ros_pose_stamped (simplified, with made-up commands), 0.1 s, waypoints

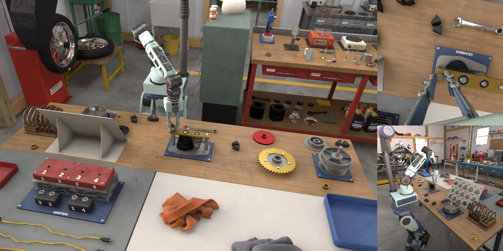R 506 187 149, -1 -1 -100, -42 91 -1, 27. Base. Camera 1819 469 1111, -81 -12 -58, -17 99 3
pose: {position: {x: 0.5058, y: 0.1875, z: 0.1487}, orientation: {x: 0.217, y: -0.976, z: 0.005, w: 0.004}}
gripper: {position: 0.0272}
base: {forward: 0.0000, left: 0.0000, turn_left: 0.000}

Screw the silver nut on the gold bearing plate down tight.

pose: {position: {x: 0.5059, y: 0.1869, z: 0.1492}, orientation: {x: 0.212, y: -0.977, z: 0.006, w: 0.004}}
gripper: {position: 0.0003}
base: {forward: -0.0004, left: -0.0002, turn_left: 0.001}
